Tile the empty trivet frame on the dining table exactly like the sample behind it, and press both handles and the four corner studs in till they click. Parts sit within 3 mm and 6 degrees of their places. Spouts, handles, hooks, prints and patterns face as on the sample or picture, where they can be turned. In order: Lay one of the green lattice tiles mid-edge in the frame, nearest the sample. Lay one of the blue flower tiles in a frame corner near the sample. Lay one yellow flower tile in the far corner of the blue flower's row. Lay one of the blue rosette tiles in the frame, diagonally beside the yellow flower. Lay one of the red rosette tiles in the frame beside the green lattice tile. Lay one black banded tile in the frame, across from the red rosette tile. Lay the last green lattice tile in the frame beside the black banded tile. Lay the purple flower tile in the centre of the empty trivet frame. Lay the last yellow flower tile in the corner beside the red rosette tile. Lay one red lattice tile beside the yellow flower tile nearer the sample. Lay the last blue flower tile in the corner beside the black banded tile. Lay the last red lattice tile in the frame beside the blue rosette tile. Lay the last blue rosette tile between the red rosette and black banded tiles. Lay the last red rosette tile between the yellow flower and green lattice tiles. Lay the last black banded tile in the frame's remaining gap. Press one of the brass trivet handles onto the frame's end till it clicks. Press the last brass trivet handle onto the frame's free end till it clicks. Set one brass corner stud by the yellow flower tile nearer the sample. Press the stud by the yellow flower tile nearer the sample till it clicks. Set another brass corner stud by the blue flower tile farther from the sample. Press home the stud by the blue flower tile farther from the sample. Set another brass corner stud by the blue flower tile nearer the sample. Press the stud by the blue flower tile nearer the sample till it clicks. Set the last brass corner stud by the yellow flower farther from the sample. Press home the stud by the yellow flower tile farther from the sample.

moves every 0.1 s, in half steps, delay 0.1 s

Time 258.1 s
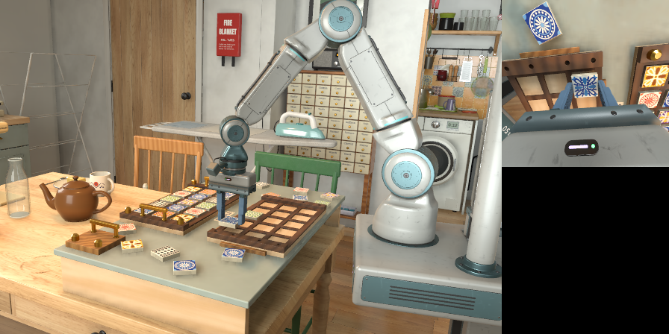C513 R489599519499600500409499541047e549475525

hold
hold
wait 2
R500510500
R500520500500498497507
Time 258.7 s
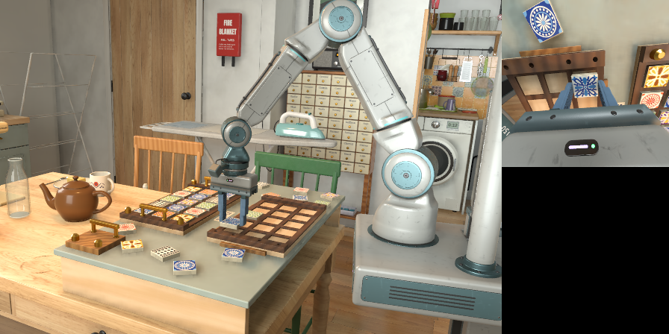C513 R489599519499600500409499541047e549475525

R500524500
R498518501500500500500
R500510500
R500504500500500500510
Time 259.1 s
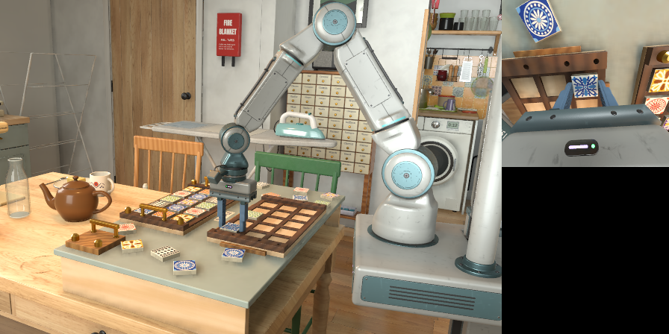C513 R489604519500600500408500540047e546477525

R500500500500500500504
hold
hold
hold
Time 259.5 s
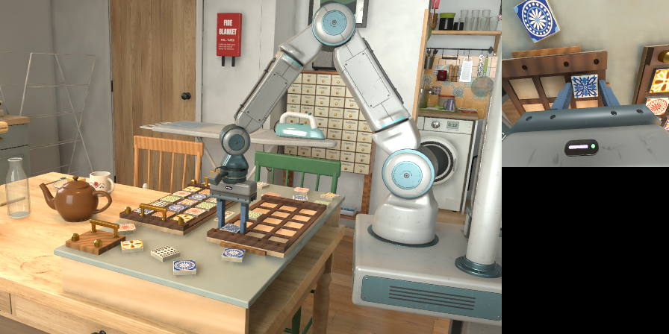C513 R489604519500600500408500540051e546477525

hold
R500488500
R496474498500502500500
R474470489500512500500
R449474478500524500500
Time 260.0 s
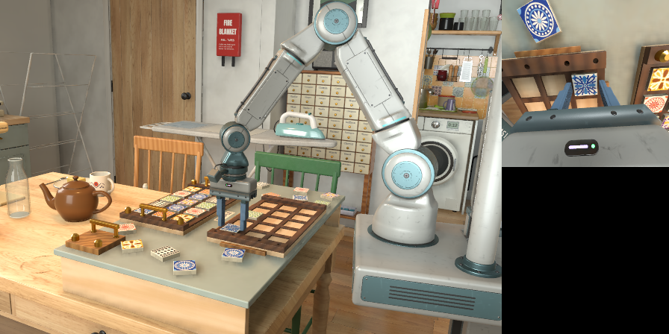C513 R489601519500600500409500542051e547476524

R422480466500532500500
R407482459500536500513
R398488456500536500500
R397492455500536500500
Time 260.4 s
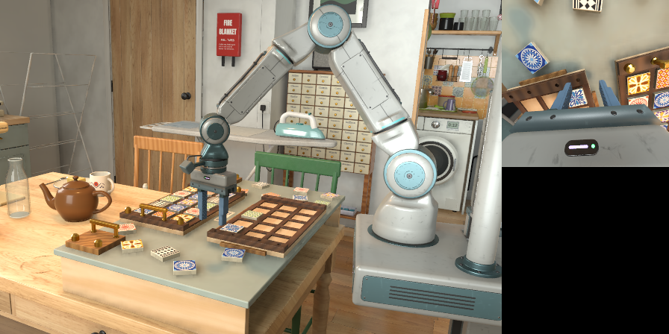C513 R472596512500600500421500562064e537482520

R397496455501536502500
R397500455501536502500
R398506456501536502500
R402510458500536500500
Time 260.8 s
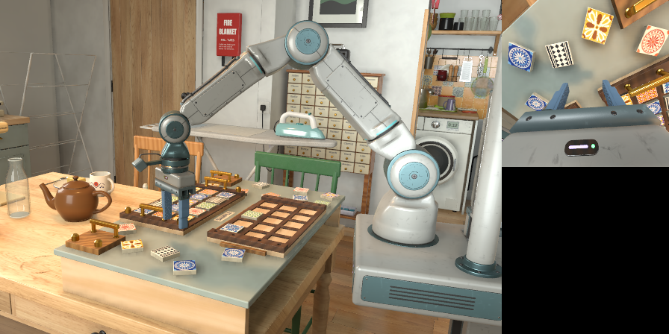C513 R450596502500600501440500580064e523494513

R415508463500534503500
R434506472500530503500
R460508483500522503500
R477514490500514500500
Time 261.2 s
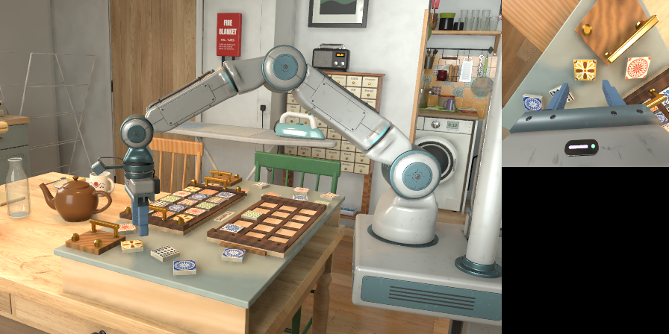C513 R434597495500600500461500592064e514505507

R489510496500506500500
hold
hold
R501500502
